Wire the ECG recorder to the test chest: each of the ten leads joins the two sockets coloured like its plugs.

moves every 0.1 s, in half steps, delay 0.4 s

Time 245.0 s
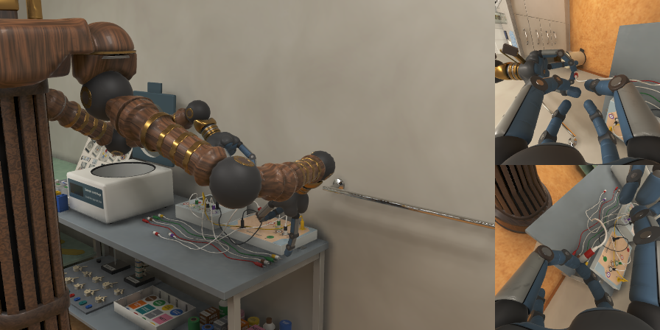C514 R511638636449571549569501572000t500493663i623500674m500508663r376500673e490575515 L496617650551571451415549483045t500532679i532500679m500468679r467500679e378599739

L516528484
Rt500517483i497500502m500474474r502500501 L507514493
Le506496499
Rt500518482i497500502m500473473r502500501
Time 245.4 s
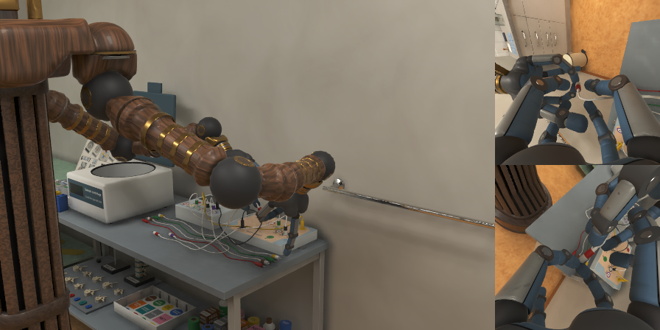C514 R511638636449571549569501572000t500493663i621500674m500508663r379500675e490575515 L504628642551571451415550483045t500532679i532500679m500468679r467500679e384602731

hold
hold
hold
Ri499500500r501500501
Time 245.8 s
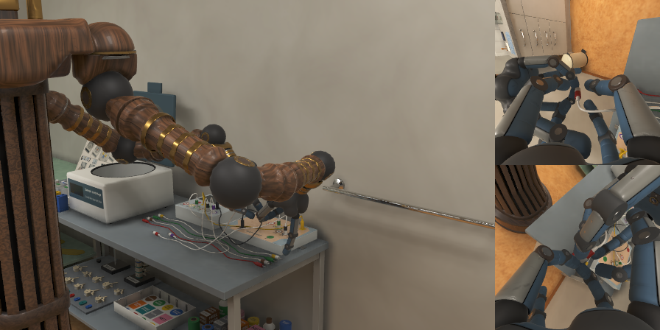C514 R511638636449571549569500572000t500493663i618500676m500508663r382500676e490575515 L506631640551571451415550483045t500532679i532500679m500468679r467500679e384602731

R496498499
hold
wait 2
L496498499t500498500i497500500m500502500r503500500
Lt500495500i494500500m500505500r506500500
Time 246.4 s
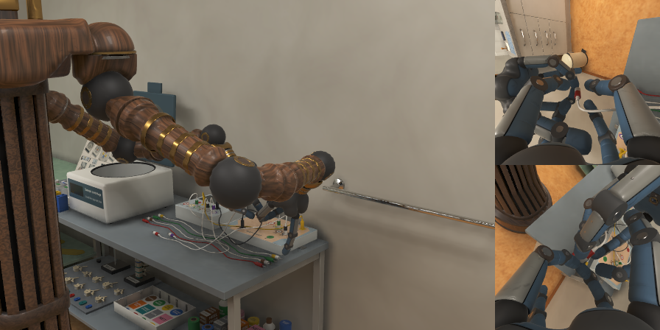C514 R511638636449571549569500572000t500493663i615500677m500508663r384500677e490575515 L506631640551571451415550483045t500532679i532500679m500468679r467500679e384602731

L496498499t500495500
L494496498501500498500t500495500i494500500m500505500r506500500
Lt500495500i494500500m500505500r506500500
Lt500495500i494500500m500505500r506500500
Lt500495500i494500499m500505500r506500499
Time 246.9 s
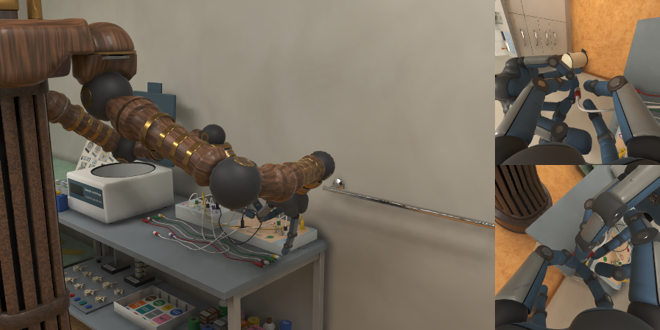C514 R511638636449571549569500572000t500493663i615500677m500508663r384500677e490575515 L506631640551571451415550483037t500528679i528500679m500471679r472500679e384602731

Lt500495500i493500499m500505500r506500499
Lt500495500i494500500m500505500r506500500
Lt500495500i495500500m500505500r505500500
Lt500495500i494500500m500506500r505500500
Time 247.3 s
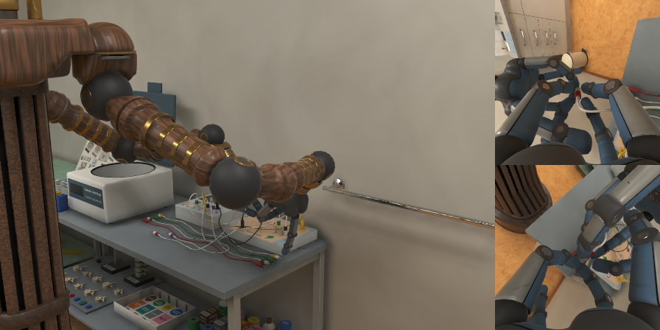C514 R511638636449571549569500572000t500493663i615500677m500508663r384500677e490575515 L506631640552571452415550483026t500522679i521500679m500477679r479500679e384602731

Lt500495500i494500500m500506500r501500500
Lt500494499i494500499m500506499r500500499
Lt500500499i499500499m500504499
Lt500485491i478501486m500521487r524500487
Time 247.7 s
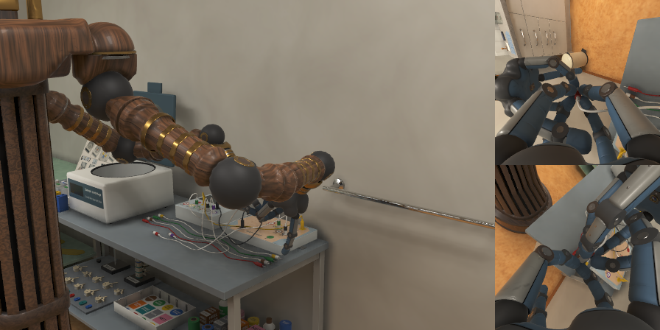C514 R511638636449571549569500572000t500493663i615500677m500508663r384500677e490575515 L506631640552571452415550483014t500515679i515500679m500483679r484500680e384602731

R496498499 Lt500474482i463501472m500536473r538500473
Lt500472481i461500469m500538470r540500471
hold
L497498500
hold
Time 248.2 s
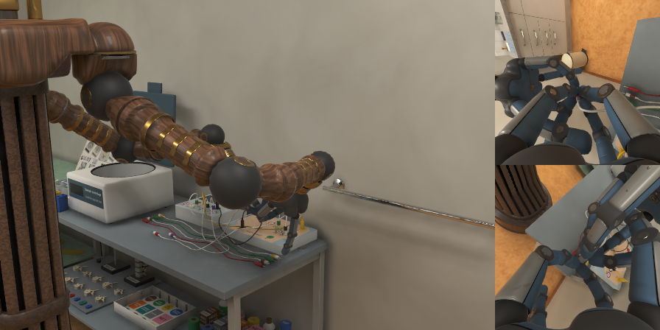C514 R511638636449571549569500572000t500493663i615500677m500508663r384500677e490575515 L506631640552571452415550483006t500512679i511500679m500487679r486500679e384602731

Rt500514487m500479481
Rt500505496m500492494
Rt500499500m500501500
Rt500498500
Rt500498500m500502500
Rt500497500m500503500
Rt500494500i506500497m500507500r495500497
Rt500494500i516500491r483500491
Ri520500488r481500489
Ri520500487r484500489
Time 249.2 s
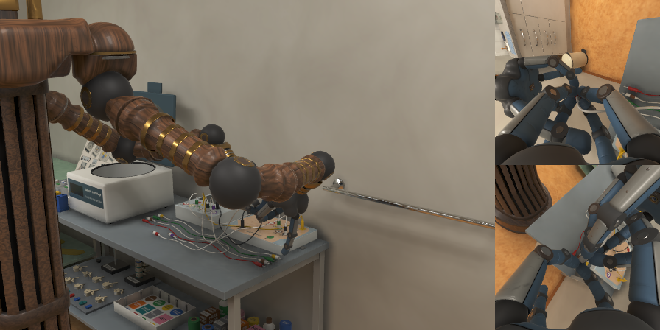C514 R511638636449571549569501572000t500491663i615500677m500510663r384500677e490575514 L506631640552571452415550483006t500512678i511499679m501487679r486500679e384602731

Ri515500489r488500491
Rr489500491
R497498500i508500493
R498500499i508500493 Lt500472480i460502467m498539468r540500468
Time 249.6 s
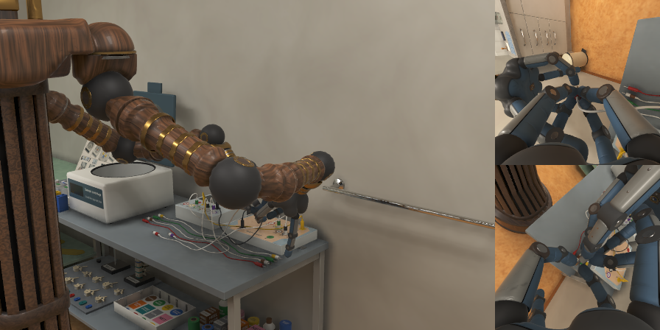C514 R511638636449571549569501572012t500485663i632500668m500516663r367500668e490575514 L506631640552571452415550483006t500512678i511499679m501487679r486500679e384602731

R500502497i509500493r498500498 Lt500469476i456502461m498543462r544500462
R506504492i509500493 Lt500466473i452501456m498547457r548500457
R510506485 L494500501t500465471i451501453m499548454r550500454
R518496478i505500495 L485500511
